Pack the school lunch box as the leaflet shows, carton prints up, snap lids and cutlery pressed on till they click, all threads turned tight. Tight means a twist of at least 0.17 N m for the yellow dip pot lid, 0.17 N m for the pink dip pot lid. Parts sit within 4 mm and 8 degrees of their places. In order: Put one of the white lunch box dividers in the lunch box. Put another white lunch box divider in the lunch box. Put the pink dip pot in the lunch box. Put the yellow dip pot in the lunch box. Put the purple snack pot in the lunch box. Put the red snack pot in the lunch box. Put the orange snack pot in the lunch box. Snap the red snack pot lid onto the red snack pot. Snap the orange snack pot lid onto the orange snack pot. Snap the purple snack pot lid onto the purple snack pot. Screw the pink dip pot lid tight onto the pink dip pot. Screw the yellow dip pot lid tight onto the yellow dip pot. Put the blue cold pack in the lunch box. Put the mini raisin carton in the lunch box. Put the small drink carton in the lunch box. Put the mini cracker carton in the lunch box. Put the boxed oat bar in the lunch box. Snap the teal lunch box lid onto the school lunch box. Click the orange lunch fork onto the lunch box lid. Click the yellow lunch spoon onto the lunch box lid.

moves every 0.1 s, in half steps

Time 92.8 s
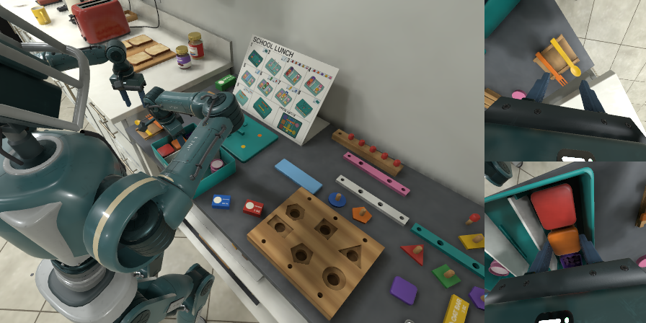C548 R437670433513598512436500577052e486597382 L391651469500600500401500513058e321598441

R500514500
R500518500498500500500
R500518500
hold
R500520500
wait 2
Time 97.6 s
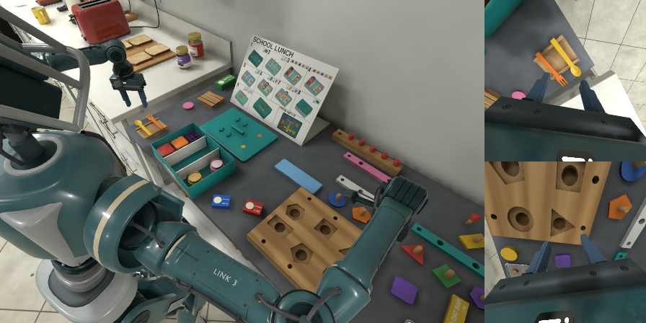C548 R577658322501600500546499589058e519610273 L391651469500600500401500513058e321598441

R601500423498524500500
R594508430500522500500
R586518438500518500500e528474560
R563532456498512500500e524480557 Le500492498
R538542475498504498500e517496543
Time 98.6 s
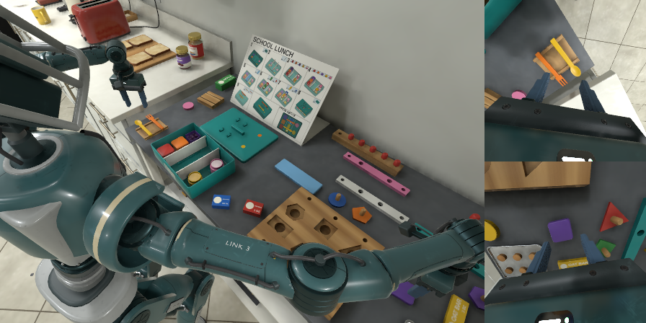C548 R599666305500600500559500580058e526606288 L391651469500600500401500513058e321598441

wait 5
R500502502
hold
R500500502
hold
hold
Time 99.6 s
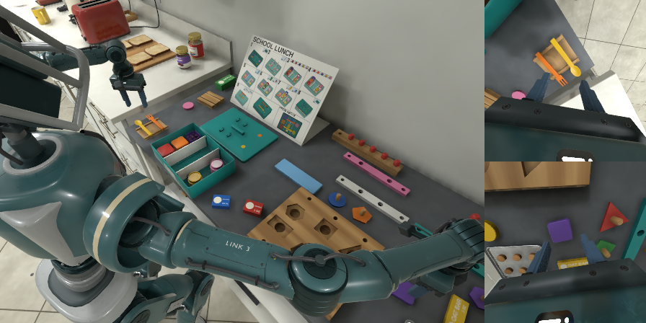C548 R599667305500600500560500580058e526606288 L391651469500600500401500513058e321598441

R492512497500500500511
R484528493
R487544491
R496552496
R500548500
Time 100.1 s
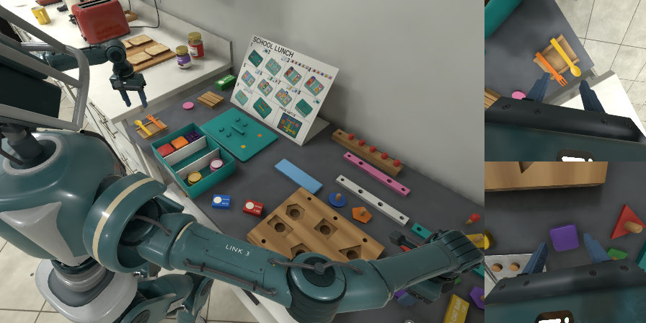C548 R597676304500600500559500580069e525608285 L391651469500600500401500513058e321598441

R500536500
R500518500
hold
hold
R500500500500500500474
hold
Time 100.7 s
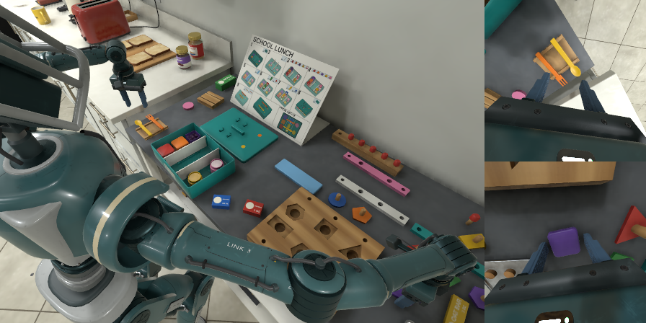C548 R597680304500600500559500580069e525609287 L391651469500600500401500513058e321598441

hold
hold
hold
hold
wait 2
R500480500
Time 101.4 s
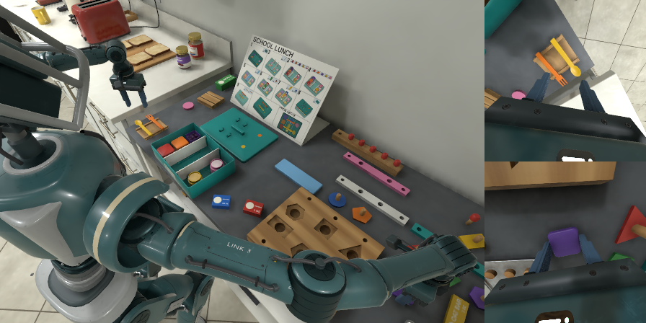C548 R597680304500600500560500580052e525609287 L391651469500600500401500513058e321598441

R500458500
R500440500
R496432502
R481426517500498502500
R462428535500494502500
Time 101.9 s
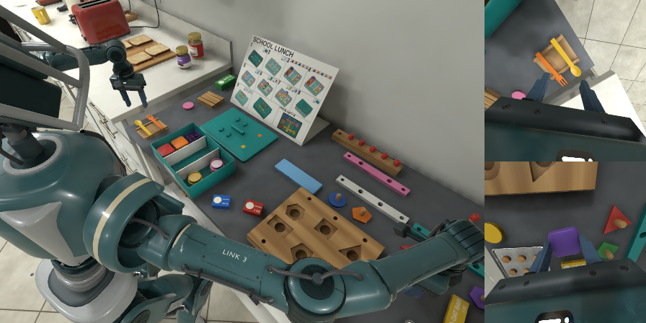C548 R596666305500600500559500580052e524607282 L391651469500600500401500513058e321598441

R438454558500484500500
R417484578500476500500
R406500586500474502500
R402504589500476502500
R404504589500476502500
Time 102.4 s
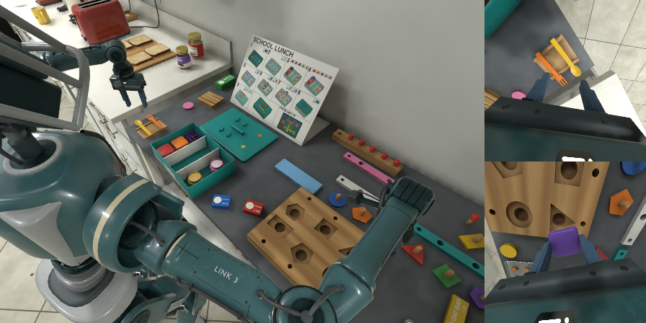C548 R576658323501600500544500590052e520609274 L391651469500600500401500513058e321598441

R404504589500476504500
R402506591500476504500
R402506591502476502500
R402506591502474502500
R402506589500474502500e521478547 Le500500498
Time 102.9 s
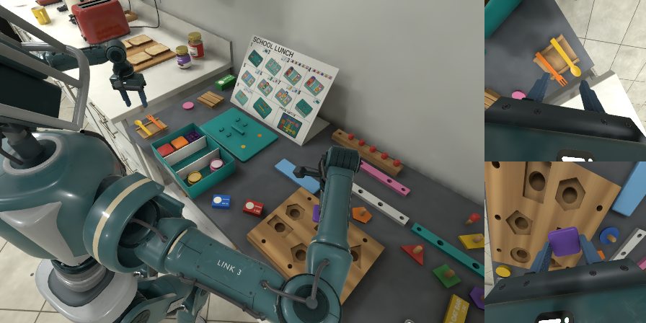C548 R549659349501600500521500598052e522607279 L391651469500600500401500513058e321598441

R402506589500476502500e522470557
R404502589500476502500
R402504589500476504500
R404506587500476502500
R404504589500476502500
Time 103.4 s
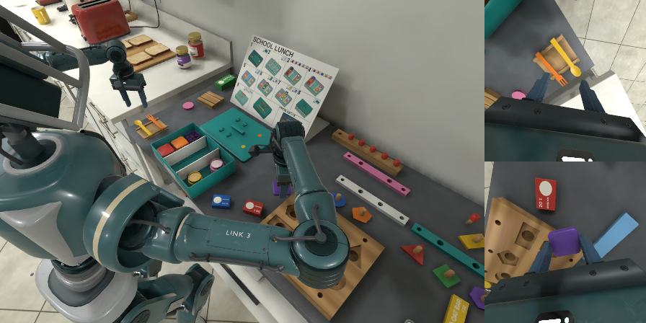C548 R523660373501600500499500600052e528599298 L391651469500600500401500513058e321598441

R404504589500476502500e507466606
R404504589502476502500
R404502589502476502500
R404504587500476502500
R406504586500476502500e472488616
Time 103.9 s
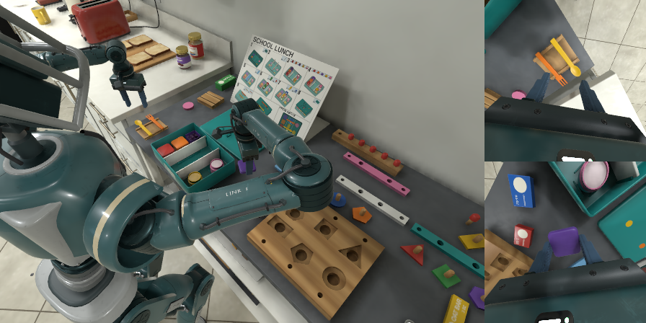C548 R497660396500600499477501597052e527593329 L391651469500600500401500513058e321598441

R404502589502476502500e460488617
R406502588502476500500e451492611
R406502588502476500500e443500608
R406502586502476500500e435504603
R408502586502476500500e426508597
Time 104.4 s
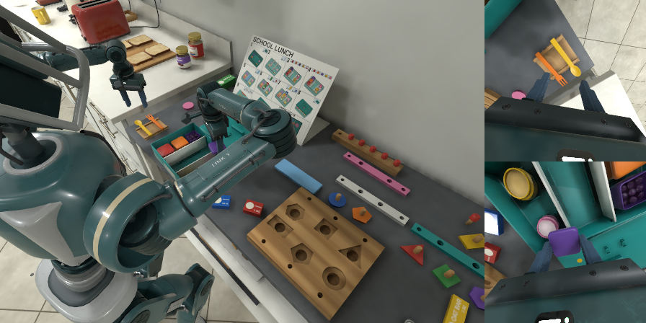C548 R472661420501600500455501589052e512591359 L391651469500600500401500513058e321598441

R408504586500476502500e420512590
R409504584500478502500
R417502580502480500500
R438500560502484500500
R459500541502488500500
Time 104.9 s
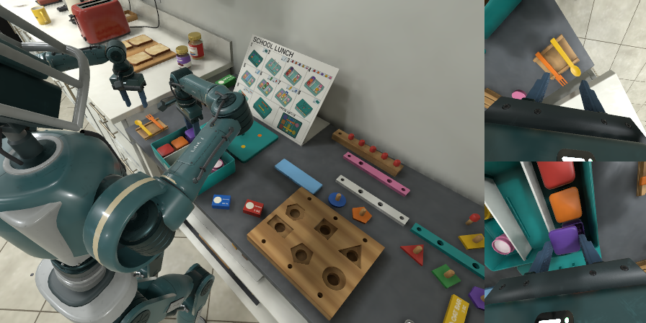C548 R449662440500600499439501579052e490596379 L391651469500600500401500513058e321598441

R481500521
hold
hold
hold
hold
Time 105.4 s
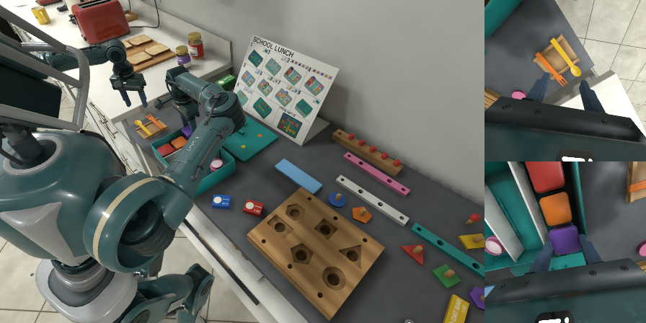C548 R447662443500600500437500578052e487596381 L391651469500600500401500513058e321598441

R508516497512498499500
R514530495522496499500
R512528495518498499500
R504518500
R500512500
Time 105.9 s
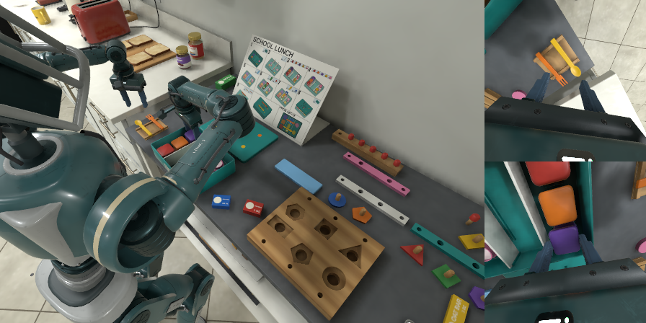C548 R449667442501599511436492576052e493597378 L391651469500600500401500513058e321598441

R500508500
R502506502
R502506504
R500506506
R502506506498500498500
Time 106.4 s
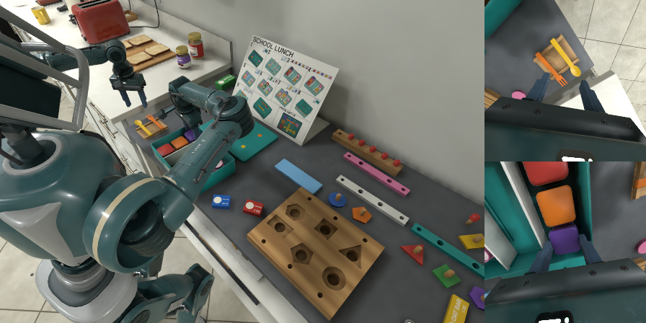C548 R448667443500599511436492576052e492598379 L391651468500600500401500513058e321598441

R504508506494500498500
R504510504488500499500
R504512502486500499500
R504514500486500499500
R504518500
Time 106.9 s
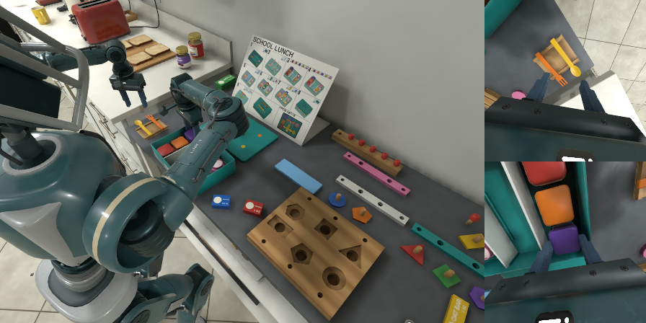C548 R448668444499600503436497577052e489600381 L391651468500600500401500513058e321598441

R504524500494500496500
R504528498
R504532498
R506534496
R506538496
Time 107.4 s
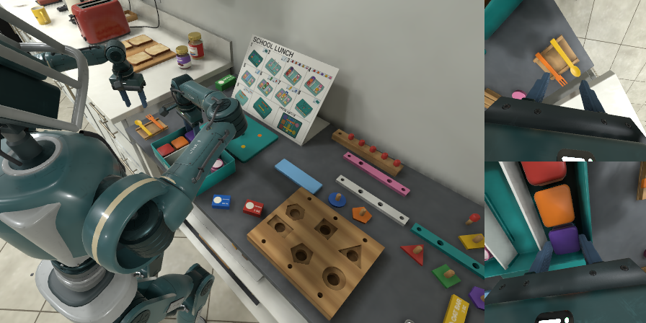C548 R448669444499600501436499577052e488601381 L391651468500600500401500513058e321598441

hold
hold
hold
R504516500500500500510
R504508500500500500506
R504506500
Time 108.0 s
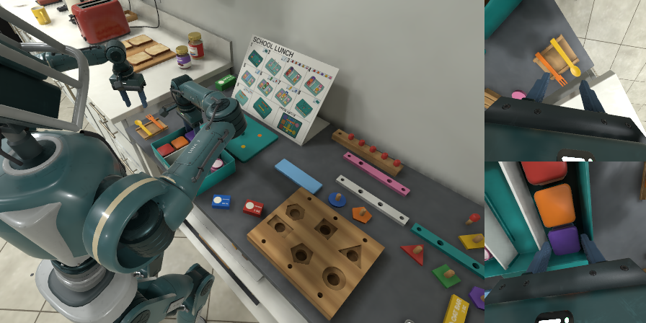C548 R449670444500600500436500577058e488601381 L391651469500600500401500513058e321598441

hold
hold
hold
R500500500
hold
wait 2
